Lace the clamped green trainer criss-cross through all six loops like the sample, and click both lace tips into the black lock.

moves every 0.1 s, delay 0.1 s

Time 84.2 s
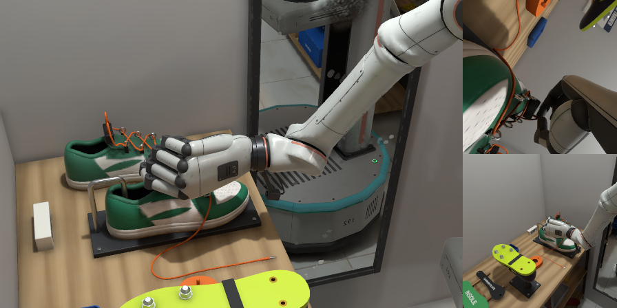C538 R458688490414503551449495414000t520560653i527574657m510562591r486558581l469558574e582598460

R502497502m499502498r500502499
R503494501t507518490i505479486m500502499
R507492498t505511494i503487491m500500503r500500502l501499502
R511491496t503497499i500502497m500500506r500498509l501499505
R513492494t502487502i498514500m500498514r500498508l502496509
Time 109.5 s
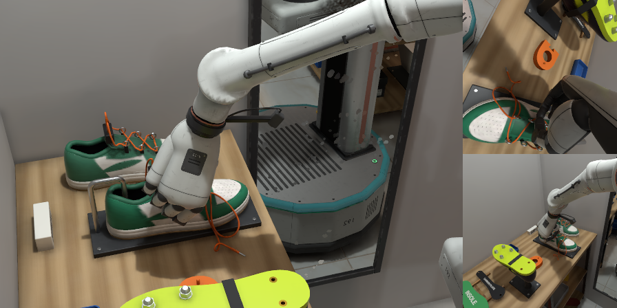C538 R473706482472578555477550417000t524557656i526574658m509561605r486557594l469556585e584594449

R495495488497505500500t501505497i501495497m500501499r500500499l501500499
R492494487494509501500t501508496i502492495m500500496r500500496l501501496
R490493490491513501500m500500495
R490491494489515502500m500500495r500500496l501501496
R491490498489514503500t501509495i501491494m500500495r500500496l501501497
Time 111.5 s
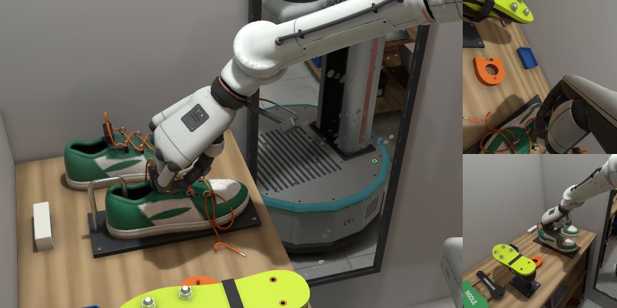C538 R476697479484595526417501444000t524558655i527574658m509564588r486561579l469559572e596589450

R509511501491512507500t501508496i501491495
R508512501492512507500t501509495i501490494m500500501
R505514501495508505500t501511495i502489494
R502514501498504503500t502511494
R500509500t501505496i501494495m500500503r500499502l501499502
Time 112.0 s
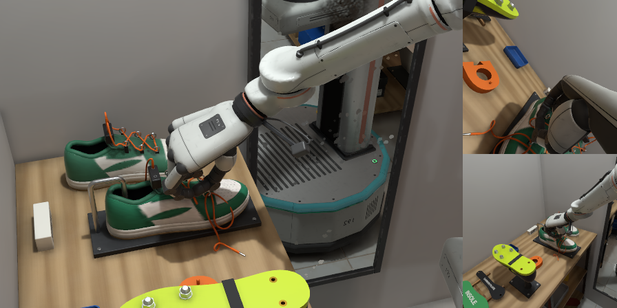C538 R478705479477596518410486459000t525558655i527574658m509564589r486561579l469559572e598589451

Rt500495499i499505498m500499508r500497509l501498507
Rt500488501i498512499m500496512r500497508l502496509
R501499500t500487500i498513500m500499507r500498511l501497509
Rt500491500m500500503
Rt500497499m499500503r500499504
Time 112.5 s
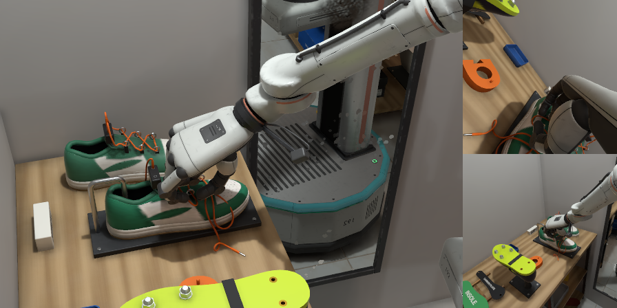C538 R478705479477596518410486459008t524546655i525587656m509562599r486557592l470555583e598589451

Rm499500503r500500502l500500502
Rm500500503
Ri500499500m500500503
R501497499m500500503
R505489496m500501503
R510482492
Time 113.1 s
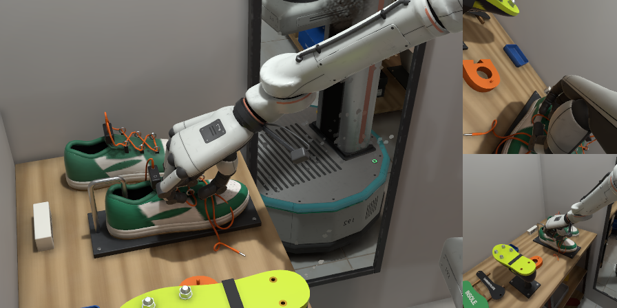C538 R478705478477596518410486459008t524545654i525588657m509561604r486557594l469555585e599588450

R518486487499497499500m500501501
R524496484498493497500
R524503485497487495500
R521507487497481493500
R517513490496478491500
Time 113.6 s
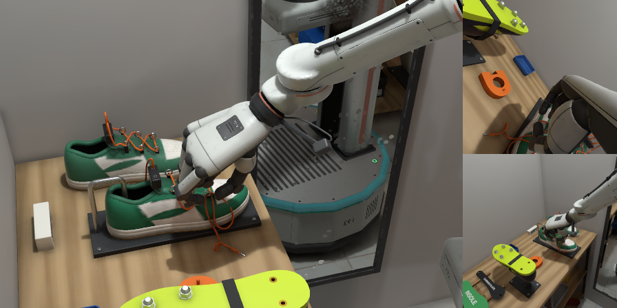C538 R487701471479597514414488450008t524545654i525588657m509562606r486557594l469555585e606587447

R513518493496477490500
R508523497497476490500
R504526500497477490500
R503527502498479490500
R503527503499482492500
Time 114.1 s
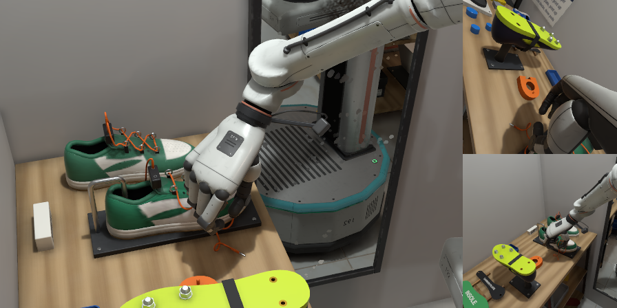C538 R494712468494600501445497417008t524545654i525588657m509562606r486557594l469555585e587595458

R504525502500489495500
R504522502
R503512501500499499500
hold
R500499500
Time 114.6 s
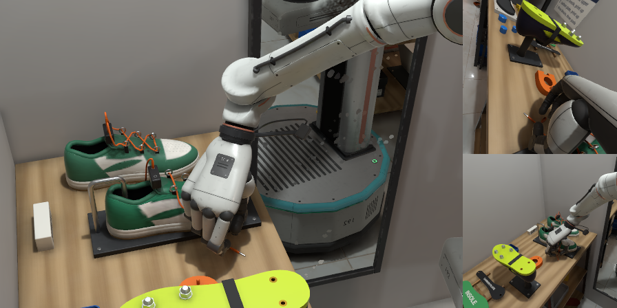C538 R496723469501600500457500410008t524545654i525588657m509562606r486557594l469555585e579600462

hold
R501500499
R503506498500501501500
R505512497500502501500
R504513497500501500500
R502511499
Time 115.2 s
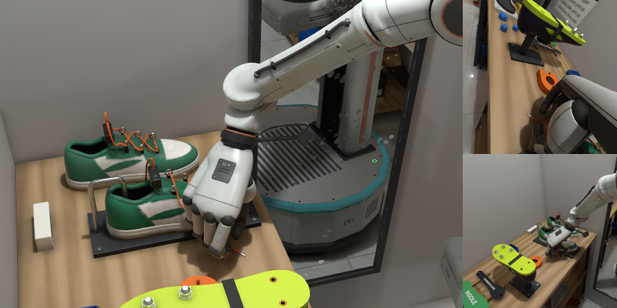C538 R496727468500600500455500410008t524545654i525588657m509562606r486557594l469555585e579601462

R501506500
Rt499502501i500497500
Rt499504501i500495500
Ri501495500
Rt500504500i501495500
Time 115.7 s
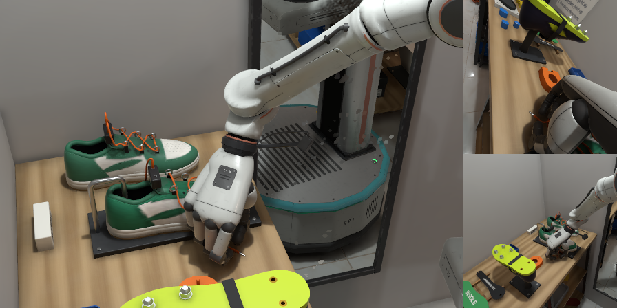C538 R496728468501600501456501410004t525549655i525585656m509562606r486557594l469555585e578601462

Rt500503500i501495500
Rt500503500
Rt500503500i500496501
Rt500504500i500496501
Ri500496501
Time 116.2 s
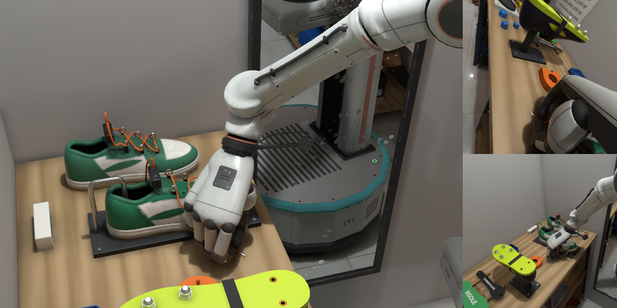C538 R496729467500600500456500410000t525553655i526578656m509562606r486557594l469555585e578601462

Rt499504500i500496501
Rt500504500
Rt500502498i500498499
Rt501504497i501496498m500500498r500500498l501501498
Rt501505497i501495498m500500496r500500496l501501497
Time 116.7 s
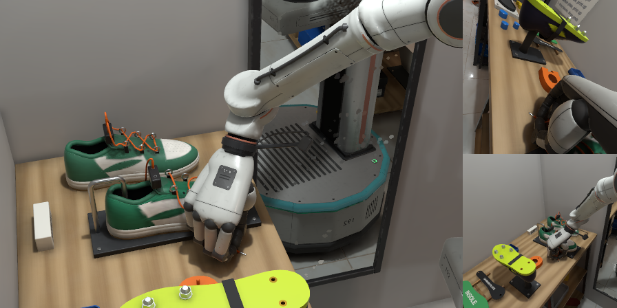C538 R496728467500600500456500410000t524556655i526575657m509562606r486557594l469555585e578601462

Rt501506498i501495498m500500495r500500496l501501496
Ri501494498m500500496r500501496
Rt501507497i501494497m500500497l500501498
R502499500i501493497m500500497r500501497l500501498
R501490500t501508496
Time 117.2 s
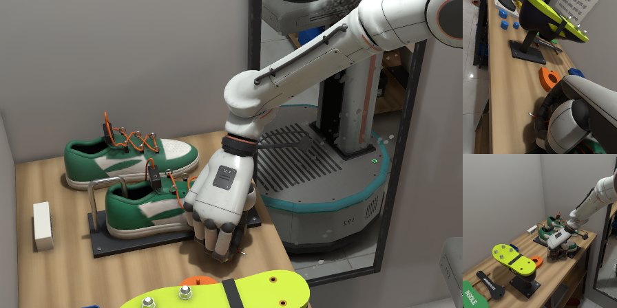C538 R496728467500600500456500410000t525556655i527575656m509562600r486558588l470557580e578601462

R501479500500498501500t501509496i501492496m500500498l500500498
R501477500501492504500
R501482500502486507500t501510495i501491495m500500498r499501498
R501484499504479508500
R501482498505475508500t501511494i502490494l501500499
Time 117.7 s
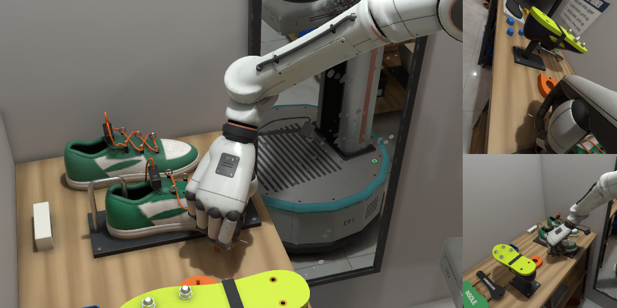C538 R496720468494600501466499406000t524556655i526575657m509562597r486558586l469557578e581599461

R501483499506473508500
R502485500507472508500t502512494i503489494m500500498r500500499l501501499
R502486501508472507500t502513493i503488493r500500498l500501499
R502486502508472507500
R501487503508472507500t501514492i500487492m500501499r500501498l500500499
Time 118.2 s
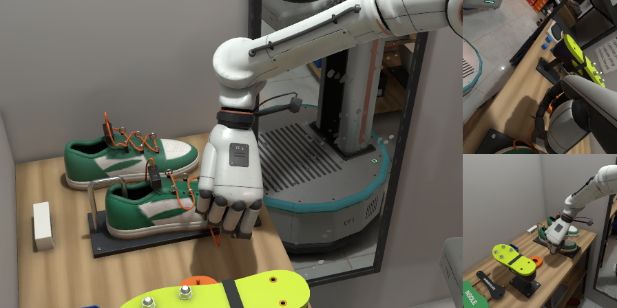C538 R496711468475596507522512403000t525557655i531574657m509562594r486559584l469558576e583596457

R502489504508472506500
R502490504508472506500t501515492i496488492m500501499l501500499
R502489505508472506500i494491495m500500499
R502488505507472506500t503511494i493494496
R502488505507472505500t504507496i493496497m500499501l501500500
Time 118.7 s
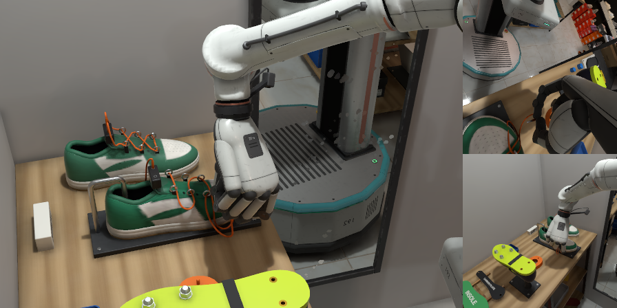C538 R495705470459591502565531431000t521559654i534572656m509563593r486560583l469558575e585595454

R501489507506471504500t506503498i496497498m500499502r500499502l501499502
R500490508506471504500m500499504r500499503l501499503
R498492510505471503500t505505498m500500505r500499504l500499504
R495495511504471502500
R492500512503473500500t502507497i500494497
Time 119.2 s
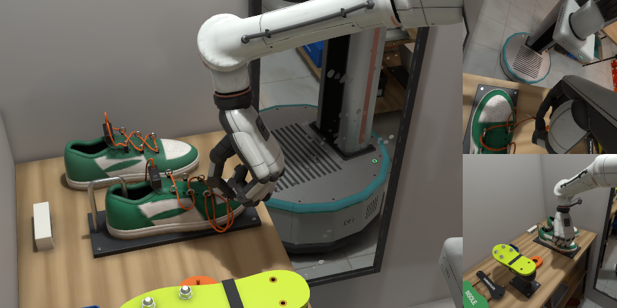C538 R495699474456588486589541479000t523557655i527574657m509562598r486559586l470557579e584595453

R491505512503475498500
R488507511502480497500t502508496i501493496l501500500
R484507511501487497500
R476504513501494499500t503510496i502492496m499500499r500500499l501500499
R471502515
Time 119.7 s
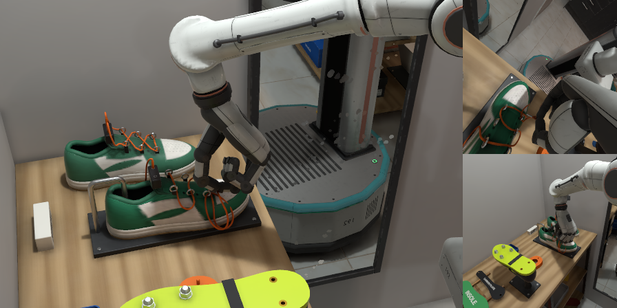C538 R489702479467590473592538514000t523557655i527574657m510562598r486559587l470557579e575601455

R474505513t503511495i502491495m500500498
R482508509
R491506504t502511494i501489494m500500498r500500499l500501499
R498501501t502512493l500501498
Rt503513493i502488493m500500498r500501498
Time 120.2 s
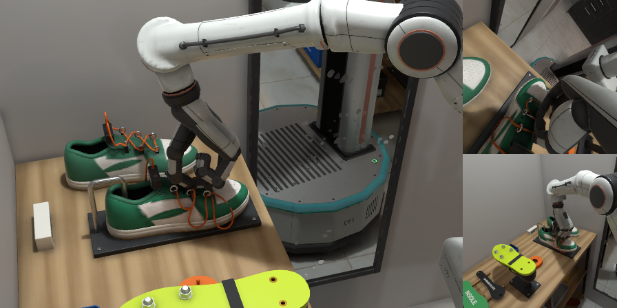C538 R478705486468591473592537515000t523557656i527574657m509562596r486559586l470557578e564611459

Rm500501497r499501497l500501497
Rt503511494i502490494m500501496r499501496l500501497
Rm500501496l500501497
Rm500501497r500501497
Rr500502498l501501498
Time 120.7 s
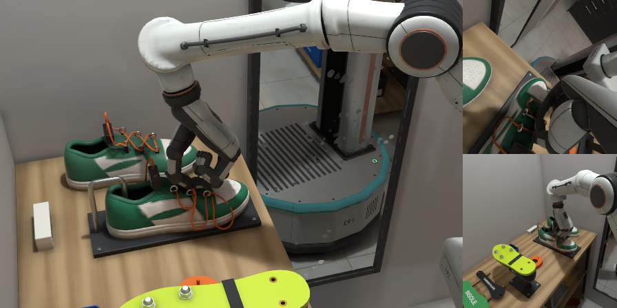C538 R478705486467590473591538515000t523557656i527574657m509563591r485560581l469559574e565611459

hold
hold
hold
hold
hold
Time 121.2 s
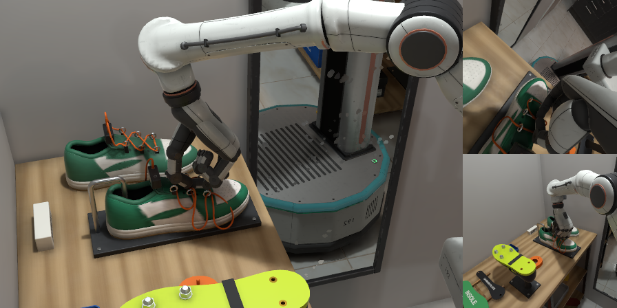C538 R478705486467590473591538515000t523557656i527574657m509564590r486561580l469560572e565611459

R501498500500504500500
R501498501500507500500
R501498503501505500500
R500500505502502500500m500500499r500500499
R498501506504500501500
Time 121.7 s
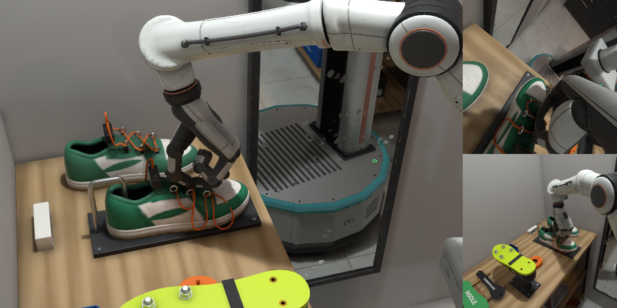C538 R477704487465591477592538509000t523557656i527574657m509564590r486561580l469560572e565611460

R498502506507500501500
R498501505509500502500
R499502505510500502500t504513493i503488493
R500501503507500501500t503512494i502490494
Rt502511494
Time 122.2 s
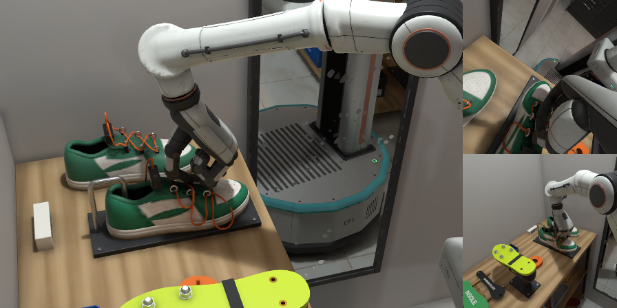C538 R476706491463592489591538514000t524557656i530574657m509564589r486561579l469560572e565610457

Rt502512493i499489493
Rt503510494i501491494
hold
hold
Ri501491495
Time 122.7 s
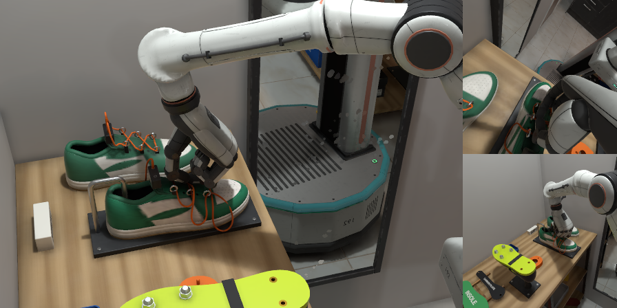C538 R476706491463593490591538515000t522557655i527574657m509564589r486561579l469560572e565609457

Rt504510495
Rt504505496i501497497m500498504r500499502l501498503
Rt503497498i499506499m500499506r500498505l501498504
Rt503492500i499511500m500499514r500497512l501498508
R501499500t501491501i498511501m500499512r500498511l500498506
Rt500494501i499506501
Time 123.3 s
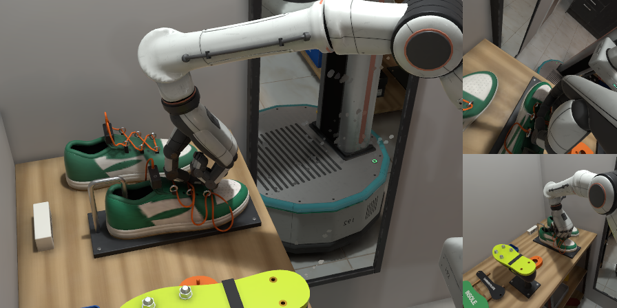C538 R476706491463593490591538515000t525553654i526581656m509562599r486558588l470557578e565610457

Rm499500503l500500502
Rm499501502r500500502l501500502
R501497500l501500502
R502490500m500500501l500500502
R503485499l500500502
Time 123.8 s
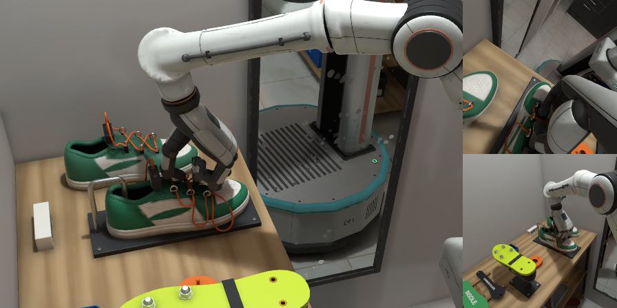C538 R476705491464593490592538515004t524549655i525585657m509562605r486557594l470556582e566609457

R503490499
R502497500l501499501
hold
hold
hold
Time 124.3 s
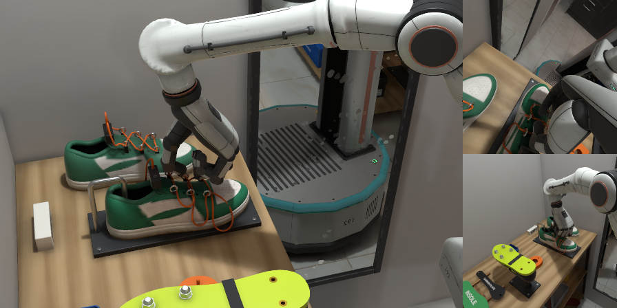C538 R477702491463593490591538515004t524549655i525585657m509561605r486557594l470555584e566608456

hold
hold
hold
hold
hold
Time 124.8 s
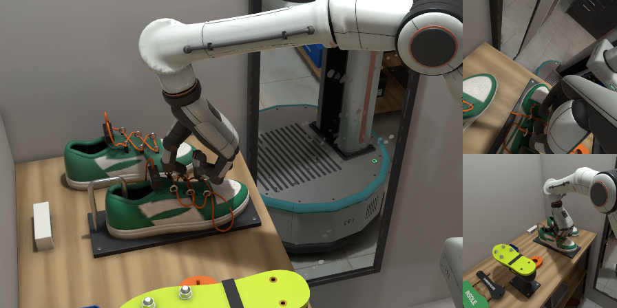C538 R477702491463593490591538515004t524549655i525585657m509561605r486557594l470555584e566608456

hold
hold
hold
hold
hold
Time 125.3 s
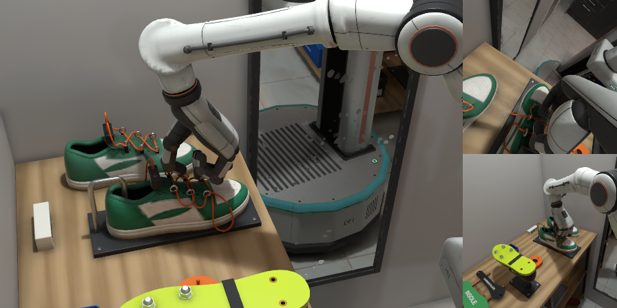C538 R477702491463593490591538515004t524549655i525585657m509561605r486557594l470555584e566608456

hold
hold
hold
hold
hold
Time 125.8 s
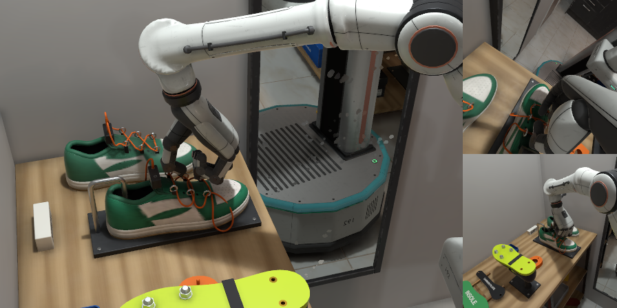C538 R477702491463593490591538515004t524549655i525585657m509561605r486557594l470555584e566608456

hold
hold
Ri501499500
hold
hold
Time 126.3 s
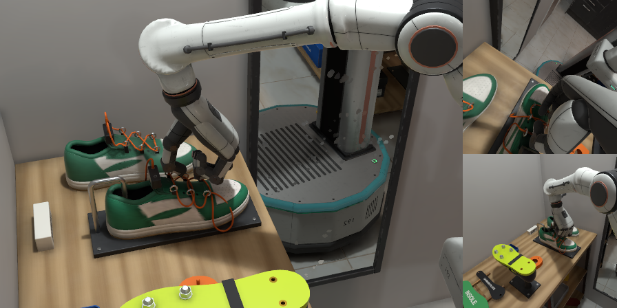C538 R477702491463593490591538515003t524549655i526585657m509561605r486557594l470555584e566608456

Ri499500500
hold
hold
hold
hold
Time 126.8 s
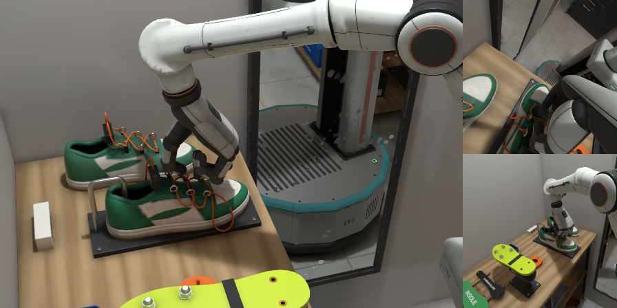C538 R477702491463593490591538515003t524549655i525585657m509561605r486557594l470555584e566608456

hold
hold
hold
hold
hold
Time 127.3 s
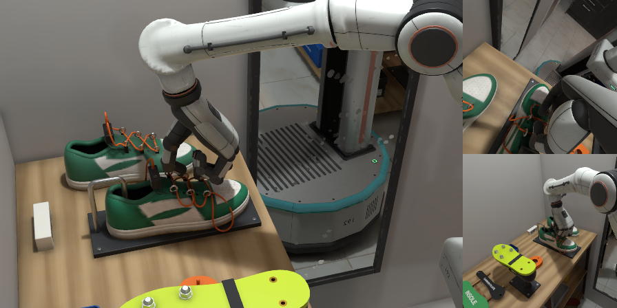C538 R477702491463593490591538515003t524549655i525585657m509561605r486557594l470555584e566608456

hold
hold
hold
hold
hold
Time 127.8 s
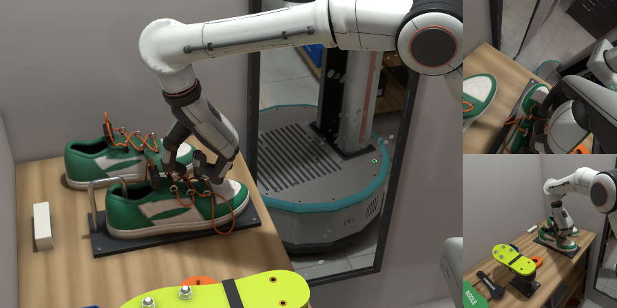C538 R477702491463593490591538515003t524549655i525585657m509561605r486557594l470555584e566608456

hold
hold
hold
hold
hold
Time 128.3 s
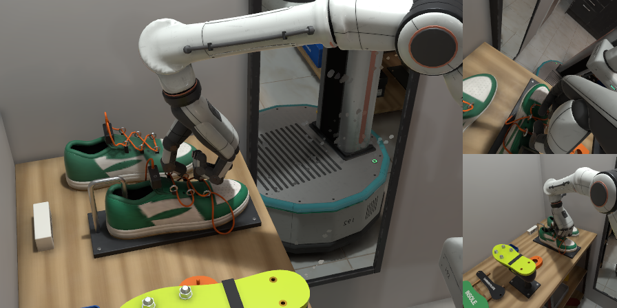C538 R477702491463593490591538515003t524549655i525585657m509561605r486557594l470555584e566608456

hold
R500499501i501500500
R499499506496496500500t500499500i500501500
R498499511491492499500
R498499514488489498500
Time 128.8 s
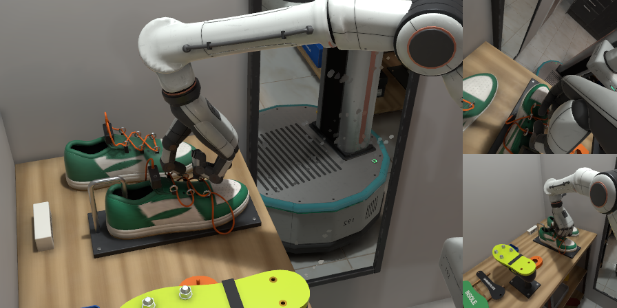C538 R476702492464592485591538517004t524548655i526585657m509562605r486557594l470555584e565611459

R498500513488488497500t500499500
R497501511488489497500
R496503509488489497500
R496505507489489496500
R496507504489489496500
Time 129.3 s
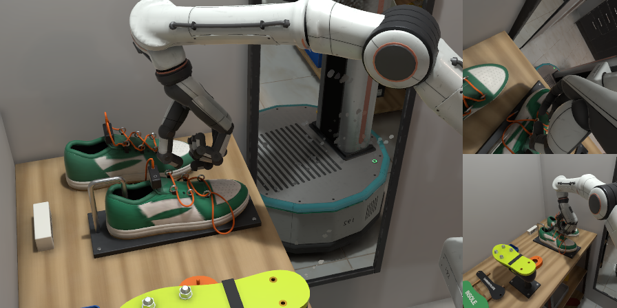C538 R475703497476587458589538527005t524547655i525586657m509562605r486557594l470555584e556626469

R497508502490491497500
R498507500492493498500
R498506498493494498500
R499505499496496499500
R500503501498498500500
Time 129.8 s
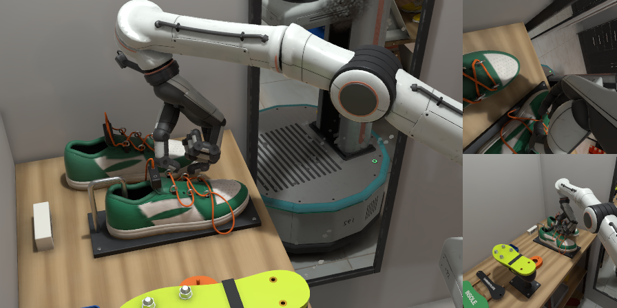C538 R474706497488581442586538534005t524547655i525586657m509562605r486557594l470555584e548645474

hold
R501499499500500500500
hold
hold
hold
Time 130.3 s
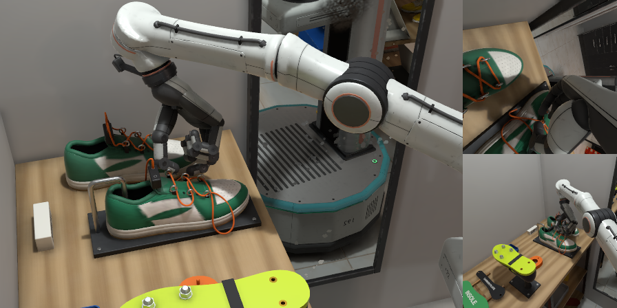C538 R473706497488580441586538535005t524547655i525586657m509562605r486557594l470555584e548647475

hold
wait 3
R501503497
R500507495
R500508494
R500507494
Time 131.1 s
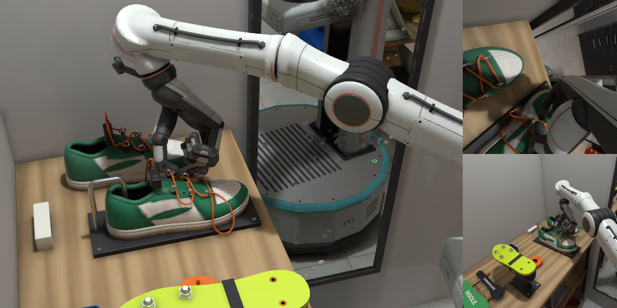C538 R473708497488580441586538534005t525547655i525586657m509562605r486557594l470555584e548645474

R500504495
R500502495t498503500i500497499
Rt498505501i500494500
R500501495501499500500
Rt497504500i500495500
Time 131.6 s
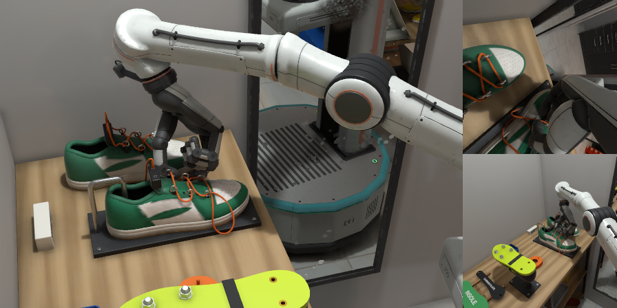C538 R473709496488580441586538534000t527550655i525582657m509561605r486557594l470555584e548645474

Rt497503500i501494500
Rt497504500
Ri501494500
Rt497505499i501495499
Ri500495499
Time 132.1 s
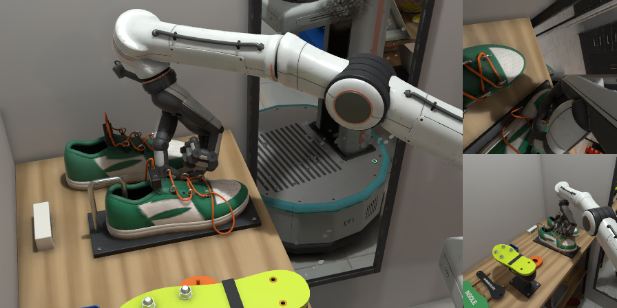C538 R473709496488580441586538534000t528553655i527575657m509561605r486557594l470555584e548645474

R500501496t496505500i500496499
hold
Rt496505500
Rt496506499i500499499
Rt497505497i501495497m500500499r500500499
Rt498509495i502491495m500500496r500500496l500501497
Rt498512493i503487492m500500495l501501496
Rm500500495r500500496
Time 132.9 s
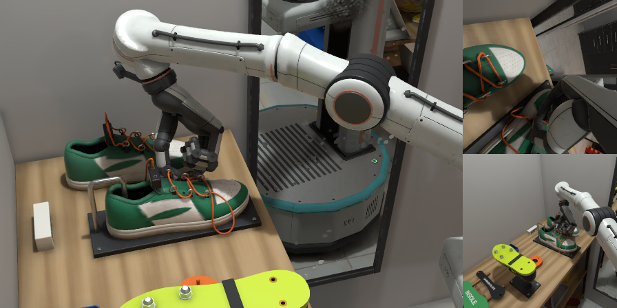C538 R473710496488580441586538534000t528556655i527572657m509562602r486557591l470556582e548645474

Rm500500495r500500496l501501496
R500500497m500500496r500500496
R501496499m500500496r500500496l500501497
R502491502m500500496r500501496l500501497
R502488505m500500496r500501496l500501497
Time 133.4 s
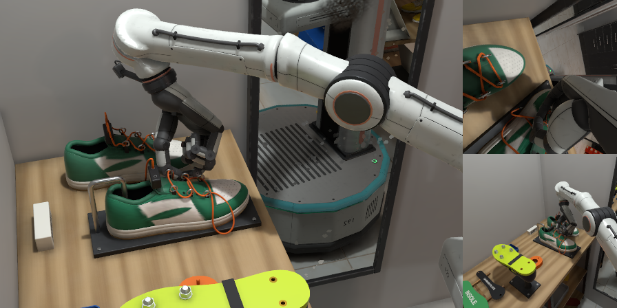C538 R473708497488580441586538534000t528556655i527572657m509562595r486557585l470558577e548645474

R503488507m500500496r499501496l500501497
R503493505m500501496r499501496l500501497
Rt498510495i502490494
R501499499t497507496i501493496m500502498r500502498l500501498
Rt497506497i501494497
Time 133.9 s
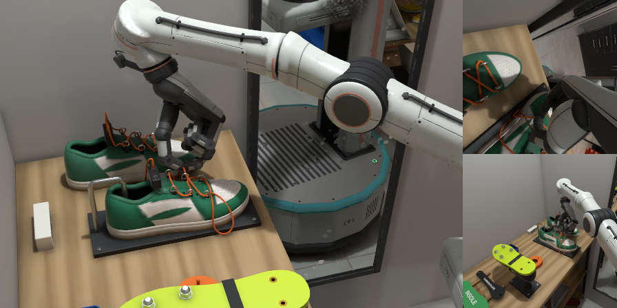C538 R474705499488580442586538535000t528556655i527572657m509563590r486559580l469559572e548647475

Rm500501499r500502499
hold
hold
hold
hold
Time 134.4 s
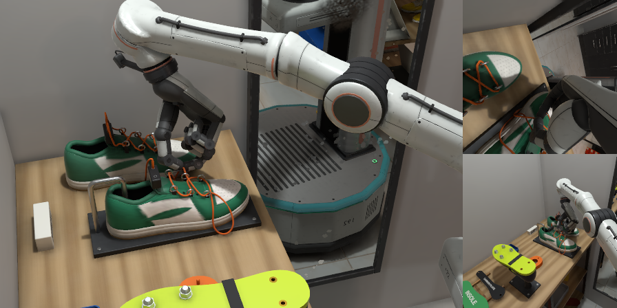C538 R474705499488580442586538535000t527556655i527573657m509564589r486561579l469560572e548647475

hold
hold
hold
hold
R502491500504504501500
